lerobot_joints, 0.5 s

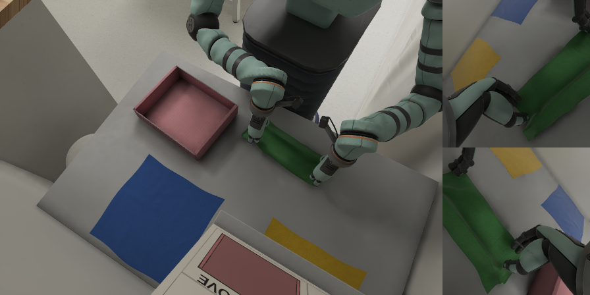R joints 38 5 -57 95 61 -123 108, 336 60 840, -38 -3 -93, 92 7 -38, 24, tips 12 21 105, 18 58 105, 3 58 105. L joints 5 31 -13 119 65 -118 65, 343 259 841, -38 0 -93, -93 1 38, 24, tips 13 -21 105, 18 -58 105, 3 -58 105. Torso joints 315. Base. Camera 674 181 1598, -28 -23 -93, -57 82 -3
{"right_j1.pos": 37.6, "right_j2.pos": 5.2, "right_j3.pos": -57.4, "right_j4.pos": 95.2, "right_j5.pos": 61.2, "right_j6.pos": -122.9, "right_j7.pos": 108.5, "right_grip.pos": 30, "right_thumb_x.pos": 12.4, "right_thumb_y.pos": 21.1, "right_thumb_z.pos": 104.7, "right_index_x.pos": 17.7, "right_index_y.pos": 57.6, "right_index_z.pos": 105.0, "right_middle_x.pos": 3.3, "right_middle_y.pos": 57.9, "right_middle_z.pos": 105.0, "left_j1.pos": 4.5, "left_j2.pos": 30.7, "left_j3.pos": -13.4, "left_j4.pos": 119.0, "left_j5.pos": 65.1, "left_j6.pos": -117.9, "left_j7.pos": 65.4, "left_grip.pos": 30, "left_thumb_x.pos": 12.8, "left_thumb_y.pos": -21.0, "left_thumb_z.pos": 104.7, "left_index_x.pos": 17.5, "left_index_y.pos": -58.0, "left_index_z.pos": 105.3, "left_middle_x.pos": 3.0, "left_middle_y.pos": -57.5, "left_middle_z.pos": 105.5, "t1.pos": 314.7, "forward.pos": 0.0, "left.pos": 0.0, "turn_left.pos": 0.0}

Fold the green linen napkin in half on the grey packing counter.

{"right_j1.pos": 37.9, "right_j2.pos": 5.4, "right_j3.pos": -58.6, "right_j4.pos": 91.9, "right_j5.pos": 58.1, "right_j6.pos": -117.3, "right_j7.pos": 105.4, "right_grip.pos": 31, "right_thumb_x.pos": 12.3, "right_thumb_y.pos": 20.9, "right_thumb_z.pos": 104.7, "right_index_x.pos": 17.8, "right_index_y.pos": 57.7, "right_index_z.pos": 105.0, "right_middle_x.pos": 3.4, "right_middle_y.pos": 58.4, "right_middle_z.pos": 105.3, "left_j1.pos": 5.1, "left_j2.pos": 29.9, "left_j3.pos": -14.5, "left_j4.pos": 115.0, "left_j5.pos": 61.3, "left_j6.pos": -113.0, "left_j7.pos": 61.9, "left_grip.pos": 30, "left_thumb_x.pos": 12.7, "left_thumb_y.pos": -20.8, "left_thumb_z.pos": 104.7, "left_index_x.pos": 17.5, "left_index_y.pos": -58.3, "left_index_z.pos": 105.3, "left_middle_x.pos": 3.0, "left_middle_y.pos": -57.6, "left_middle_z.pos": 105.5, "t1.pos": 314.7, "forward.pos": 0.0, "left.pos": 0.0, "turn_left.pos": 0.0}
